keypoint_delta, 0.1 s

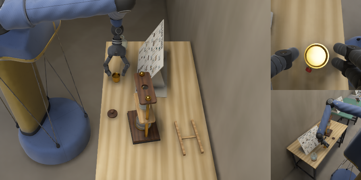R -110 1348 1312, -4 88 -47, -100 -1 7, 63, tips 0 -43 177, 15 42 178, -15 42 178. Base. Camera 1421, 0 75 66, 100 -1 0

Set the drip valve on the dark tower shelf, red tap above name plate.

R500523501490500501509500500t500505500i500495500m500495500 B500500500
